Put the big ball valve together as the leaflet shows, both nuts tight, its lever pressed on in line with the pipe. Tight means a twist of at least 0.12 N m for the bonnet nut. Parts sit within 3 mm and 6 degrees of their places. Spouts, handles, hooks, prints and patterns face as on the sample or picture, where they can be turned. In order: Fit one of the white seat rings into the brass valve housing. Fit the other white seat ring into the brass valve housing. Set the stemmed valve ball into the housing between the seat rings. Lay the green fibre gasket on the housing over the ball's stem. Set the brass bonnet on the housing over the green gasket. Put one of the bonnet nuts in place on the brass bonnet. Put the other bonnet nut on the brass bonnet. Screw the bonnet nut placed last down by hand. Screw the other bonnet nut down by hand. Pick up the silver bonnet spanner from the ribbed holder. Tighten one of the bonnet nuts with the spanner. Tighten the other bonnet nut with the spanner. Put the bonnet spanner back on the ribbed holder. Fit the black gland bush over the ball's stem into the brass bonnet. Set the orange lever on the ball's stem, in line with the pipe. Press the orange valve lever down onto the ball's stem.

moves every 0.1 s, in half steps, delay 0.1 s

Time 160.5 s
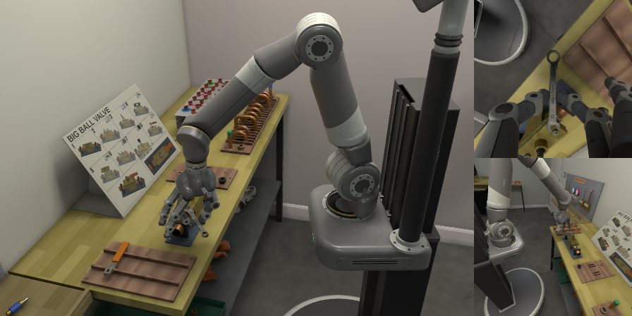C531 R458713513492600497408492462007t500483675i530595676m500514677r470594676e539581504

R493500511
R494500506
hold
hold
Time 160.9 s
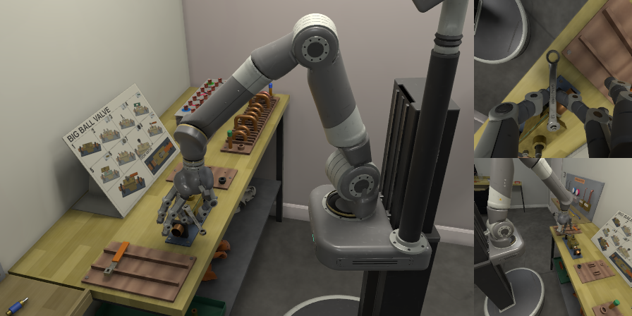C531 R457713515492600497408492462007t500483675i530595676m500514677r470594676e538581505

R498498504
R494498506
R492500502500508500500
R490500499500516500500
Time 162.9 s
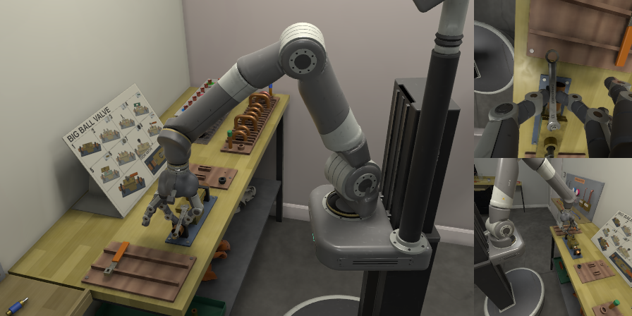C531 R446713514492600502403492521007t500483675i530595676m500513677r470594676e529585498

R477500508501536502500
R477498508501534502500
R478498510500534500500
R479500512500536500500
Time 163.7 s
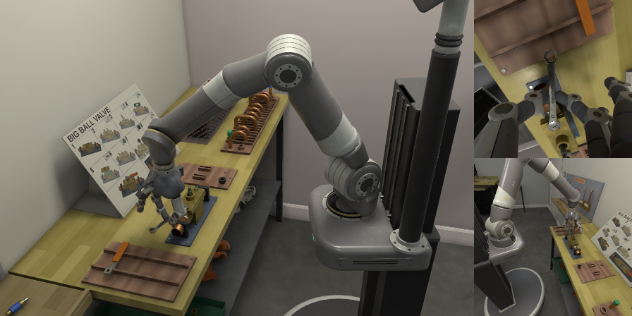C531 R437712517494600506427491568007t500482676i530595676m500513677r470594676e521590493

hold
R504498500501488502500
R508500498501480502500
R508500498500486500500t500512495
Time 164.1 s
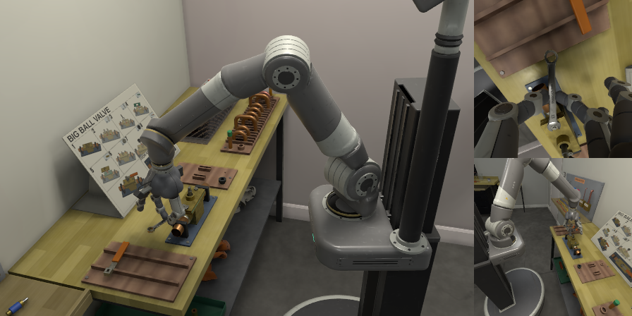C531 R437713517494600506427492568007t500483676i530595676m500513677r470594676e521590493

hold
R502500499500498500500
hold
R500500496t500512495m500484493
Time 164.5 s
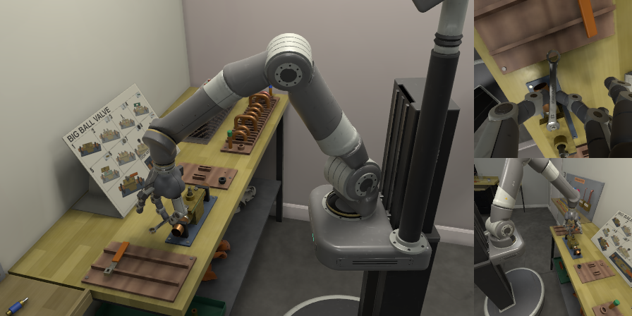C531 R437713517493600506423491563007t500483675i530595676m500513677r470594676e522589493

R498500492
R496500489
R496500489
R495500487
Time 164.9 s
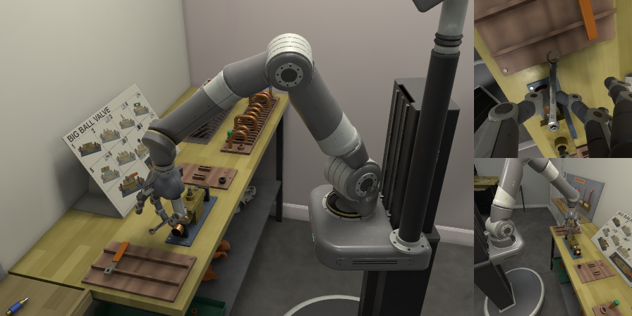C531 R437713515493600506422491562007t500483675i530595676m500513677r470594676e522589493

R495498487
R498498492
R501500497
hold
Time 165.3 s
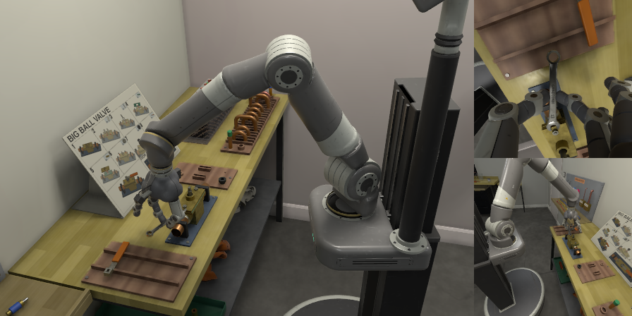C531 R436712513493600506422491563007t500483675i530595676m500513677r470594676e522590492

hold
R500486500
R498470501
R500446507500506500500
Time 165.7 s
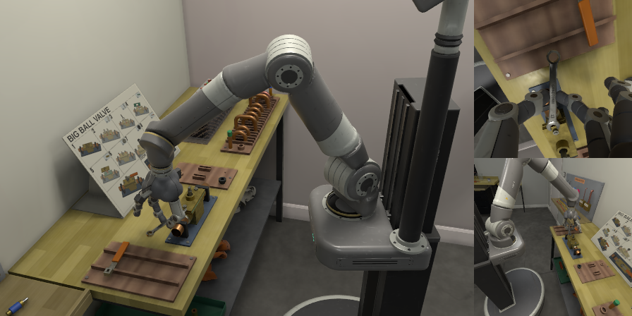C531 R436711513493600506422491562007t500483675i530595676m500513677r470594676e522589492

R497432523500516500500
R492442555500536500500
R487464586499556498500
R486480600499568498500
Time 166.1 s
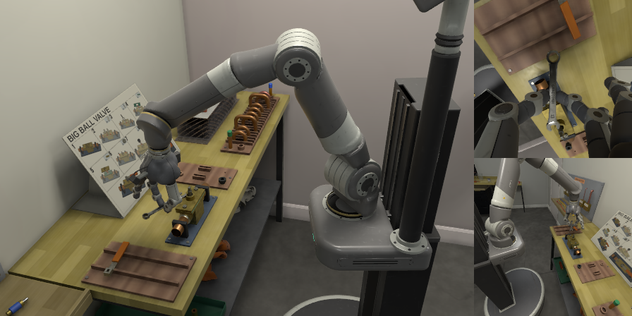C531 R435699519494600507432491573007t500483675i530595676m500513677r470594676e526587494

R485490603500570500500
R486504600500568500500e445532501
R485520594502564499500
R489546569502546499500
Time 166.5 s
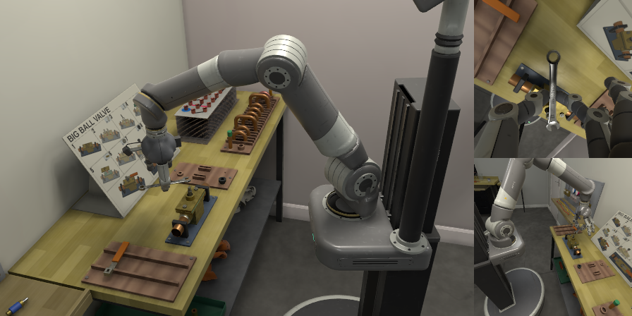C531 R433697541498600508479492597007t500483675i530595676m500513677r470594676e517592496

R495566540501526502500
R498558517501510502500
R499536503
R502516499
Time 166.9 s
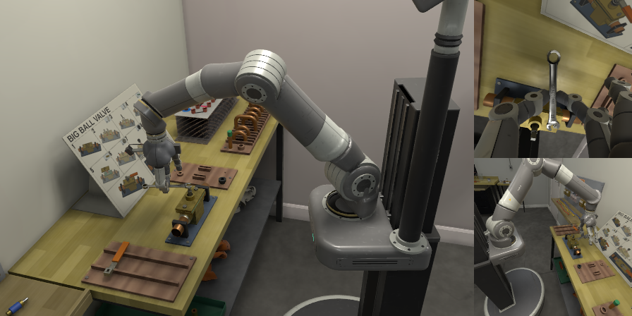C531 R431708552501600508503492600007t500483675i530595676m500513677r470594676e506599497

R502504499501500502500
hold
hold
R500506500500498496500
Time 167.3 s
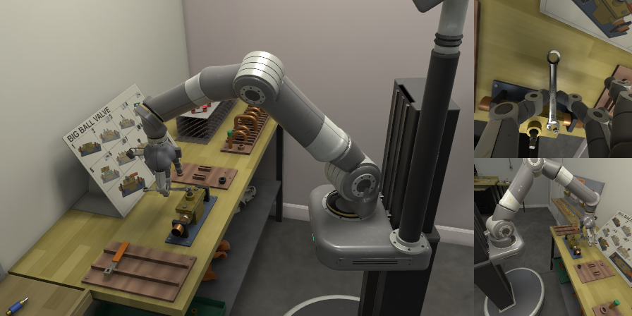C531 R431710552500600508503492600007t500483675i530595676m500513677r470594676e506600497

R500514500500498493500
R503514501500498496500
R508508502
R512502505
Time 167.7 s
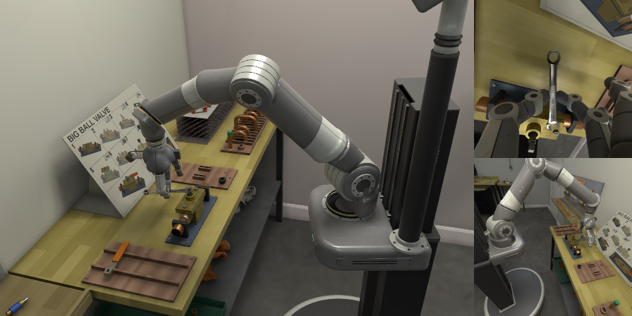C531 R431713552504600509501491600007t500483675i530595676m500513677r470594676e504601497

R514500504
R514500504
R514500504
R508500502
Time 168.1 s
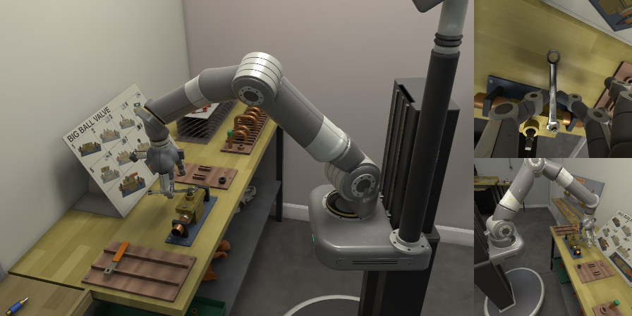C531 R434713553503600508501492600007t500483675i530595676m500513677r470594676e505600497

hold
hold
R505498501
R509498504499502498500
